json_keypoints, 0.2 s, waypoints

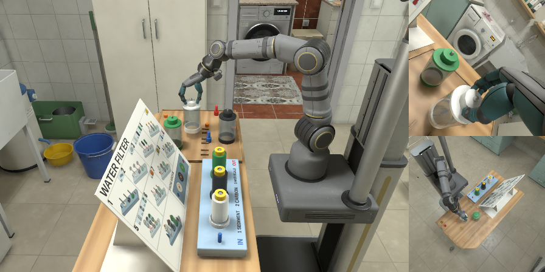R 481 -163 161, 0 0 -100, 100 0 0, 31, tips 13 18 104, 20 62 105, 5 62 105. Base. Camera 408 883 684, 2 -84 -55, -100 -2 0
{"arm": {"points": [481.0, -162.9, 280.8, 455.5, -162.7, 160.8, 506.4, -162.8, 160.8], "thumb": [12.8, 18.3, 104.1], "index": [19.9, 61.6, 105.3], "middle": [5.3, 62.0, 105.1]}, "base": [0.0, 0.0, 0.000]}

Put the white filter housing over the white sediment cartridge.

{"arm": {"points": [443.7, -84.4, 347.3, 426.3, -89.6, 227.3, 461.6, -79.2, 227.4], "thumb": [13.8, 33.4, 100.1], "index": [18.9, 52.3, 103.3], "middle": [5.3, 52.7, 102.3]}, "base": [0.4, -0.8, 0.000]}
